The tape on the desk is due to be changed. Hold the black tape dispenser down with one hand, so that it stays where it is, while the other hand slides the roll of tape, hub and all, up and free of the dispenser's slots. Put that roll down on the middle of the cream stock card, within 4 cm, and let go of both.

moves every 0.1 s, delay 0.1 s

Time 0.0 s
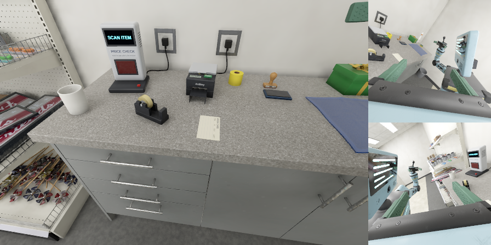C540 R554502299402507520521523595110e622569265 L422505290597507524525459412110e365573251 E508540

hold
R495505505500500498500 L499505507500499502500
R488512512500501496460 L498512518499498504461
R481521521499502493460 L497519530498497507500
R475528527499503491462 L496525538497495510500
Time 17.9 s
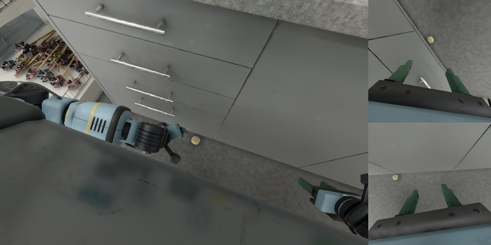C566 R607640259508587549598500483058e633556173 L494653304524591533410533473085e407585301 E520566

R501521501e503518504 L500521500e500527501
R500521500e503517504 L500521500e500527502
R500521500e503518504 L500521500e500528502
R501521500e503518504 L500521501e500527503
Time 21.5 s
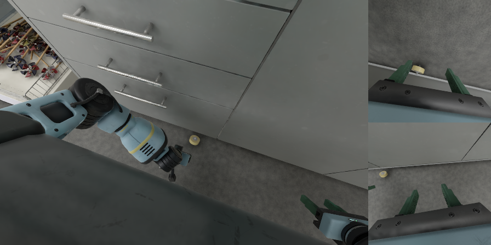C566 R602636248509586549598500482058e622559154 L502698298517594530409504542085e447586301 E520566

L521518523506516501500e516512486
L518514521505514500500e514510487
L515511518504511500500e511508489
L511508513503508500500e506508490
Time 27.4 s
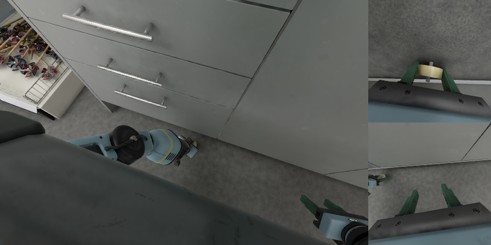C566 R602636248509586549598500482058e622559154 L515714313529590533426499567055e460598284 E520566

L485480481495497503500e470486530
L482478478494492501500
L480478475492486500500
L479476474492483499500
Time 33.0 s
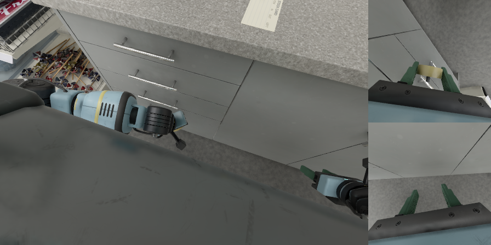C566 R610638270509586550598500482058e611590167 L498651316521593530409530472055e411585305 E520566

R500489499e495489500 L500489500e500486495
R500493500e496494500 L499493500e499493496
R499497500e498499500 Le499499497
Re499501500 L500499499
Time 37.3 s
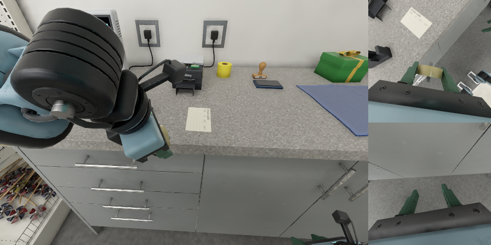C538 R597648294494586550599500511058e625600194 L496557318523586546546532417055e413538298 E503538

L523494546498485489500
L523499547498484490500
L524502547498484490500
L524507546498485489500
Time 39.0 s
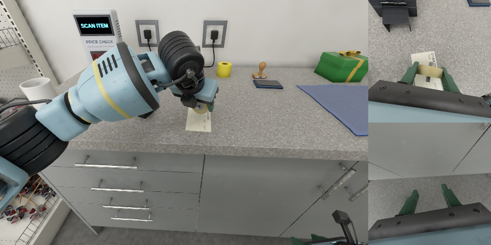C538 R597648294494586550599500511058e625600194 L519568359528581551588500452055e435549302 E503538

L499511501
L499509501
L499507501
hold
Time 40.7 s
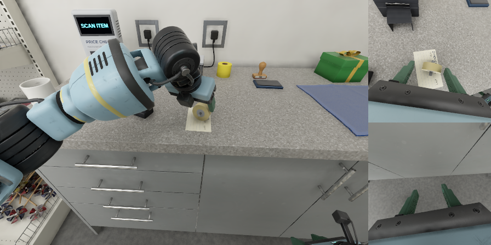C538 R597648294494586550599500511058e625600194 L516561355528581552588500452075e433545302 E503538

L495469489
L496474491
L497483494
L499492498
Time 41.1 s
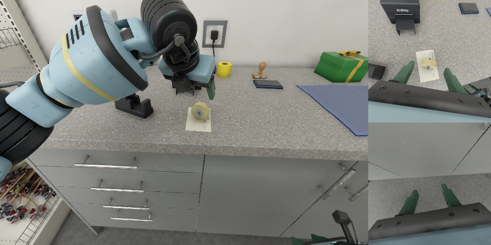C538 R597648294494586550599500511058e625600194 L514550352528581552588500452075e432539302 E503538

hold
hold
hold
hold
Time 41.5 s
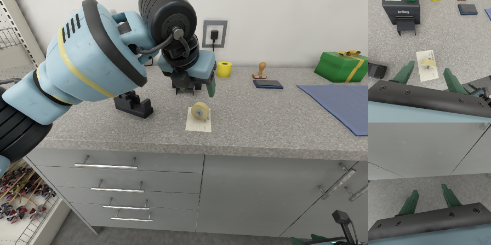C538 R597648294494586550599500511058e625600194 L514549352528581552588500452075e432539302 E503538

hold
hold
hold
hold
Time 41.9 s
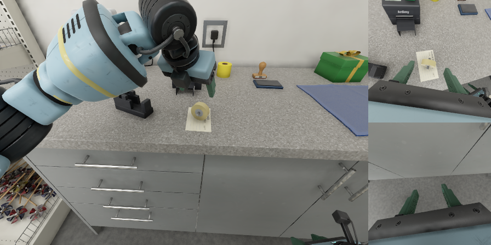C538 R597648294494586550599500511058e625600194 L514550352528581552588500452075e432539302 E503538

hold
hold
hold
hold
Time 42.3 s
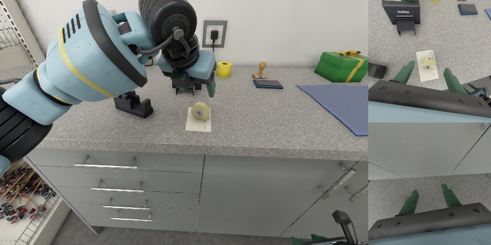C538 R597648294494586550599500511058e625600194 L514550352528581552588500452075e432539302 E503538

done
